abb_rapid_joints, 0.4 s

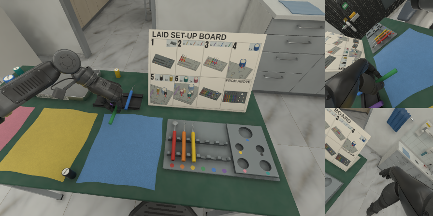R joints 22 101 0 108 95 -69 19, 409 -456 265, 0 0 -100, 100 0 0, 96, tips 15 -12 123, 21 106 124, 4 106 125, -13 107 122, -28 104 102. L joints 61 58 -58 101 105 -76 -56, 426 224 62, 0 1 -100, 1 100 1, 0, tips 15 -35 124, 16 -57 126, 7 -45 63, -10 -42 56, -22 -41 51. Torso joints 282. Base. Head 6 49. Camera 92 7 516, 62 7 -78, 10 -100 -1
T_ROB_R: MoveAbsJ [21.9,101.5,-0.1,108.2,95.1,-69.2,19.1], vmax, fine, tool0;
T_ROB_R: g_MoveTo 96.0;
T_ROB_R: Set_thumb [14.9,-12.0,123.1];
T_ROB_R: Set_index [21.1,105.6,124.2];
T_ROB_R: Set_middle [3.9,106.3,125.3];
T_ROB_R: Set_ring [-12.5,106.7,121.6];
T_ROB_R: Set_little [-28.2,104.4,102.2];
T_ROB_L: MoveAbsJ [61.4,58.1,-57.7,100.5,104.8,-75.9,-55.7], vmax, fine, tool0;
T_ROB_L: g_MoveTo 0.5;
T_ROB_L: Set_thumb [15.3,-35.2,124.1];
T_ROB_L: Set_index [15.9,-56.6,125.7];
T_ROB_L: Set_middle [6.9,-44.8,62.9];
T_ROB_L: Set_ring [-10.1,-42.3,56.1];
T_ROB_L: Set_little [-21.7,-41.3,50.6];
Set_torso [282.4];
Set_base [0.0,0.0,0.0];
Set_head [5.6,48.7];

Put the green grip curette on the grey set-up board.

T_ROB_L: MoveAbsJ [59.6,58.7,-58.7,115.1,100.1,-70.7,-42.3], vmax, fine, tool0;
T_ROB_L: Set_thumb [16.1,-47.4,120.5];
T_ROB_L: Set_index [17.7,-45.3,121.8];
T_ROB_L: Set_middle [6.8,-44.8,63.4];
T_ROB_L: Set_ring [-10.4,-42.1,56.4];
T_ROB_L: Set_little [-21.3,-41.4,50.5];
Set_base [-0.1,0.1,0.0];
Set_head [5.8,48.6];
